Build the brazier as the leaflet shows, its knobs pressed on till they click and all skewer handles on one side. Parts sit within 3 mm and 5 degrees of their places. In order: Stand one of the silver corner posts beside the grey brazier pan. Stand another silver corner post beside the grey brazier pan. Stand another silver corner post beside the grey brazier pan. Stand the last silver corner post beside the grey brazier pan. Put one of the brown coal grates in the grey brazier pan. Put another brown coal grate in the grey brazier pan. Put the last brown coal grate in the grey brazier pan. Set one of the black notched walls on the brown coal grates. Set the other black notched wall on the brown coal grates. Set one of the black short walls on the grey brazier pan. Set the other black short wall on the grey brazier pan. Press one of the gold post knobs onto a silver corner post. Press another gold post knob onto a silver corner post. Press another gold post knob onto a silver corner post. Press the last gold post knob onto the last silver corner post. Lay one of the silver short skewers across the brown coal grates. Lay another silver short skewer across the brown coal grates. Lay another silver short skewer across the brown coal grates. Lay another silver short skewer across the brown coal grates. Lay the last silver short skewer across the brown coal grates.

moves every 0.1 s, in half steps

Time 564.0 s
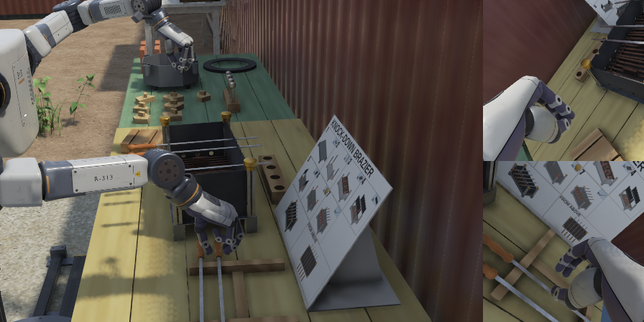C524 R485661507500600500598500522022t515528625i524565625m507565626r490540566l478539560e388604465 L450613687500600500405500530000t514457622i523451625m505449625r490458560l479460555e357580736

R506558466499520498500
R504546479499514498500
R501534490
R501516497
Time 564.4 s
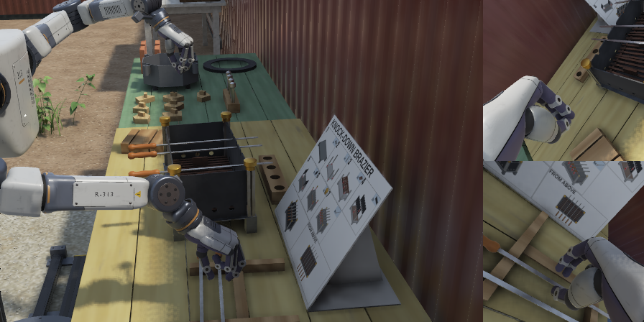C524 R486673500500600500600500508022t515528625i524565625m507565626r490540566l478539560e389605465 L450614687500600500405500530000t514457622i523451625m505449625r490458560l479460555e357580736

hold
hold
R500500500
R500502500
R500512500
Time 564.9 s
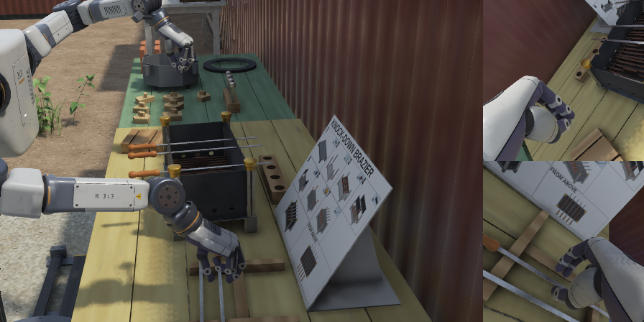C524 R486674501500600500600500508022t515528625i524565625m507565626r490540566l478539560e389606465 L450614687500600500405500530000t514457622i523451625m505449625r490458560l479460555e357580736

R500522500t500506500i500495500m500494500
R500526500
R500524500500502500500t500506500i500495500m500494500
R500514500t500506500i500495500m500494500
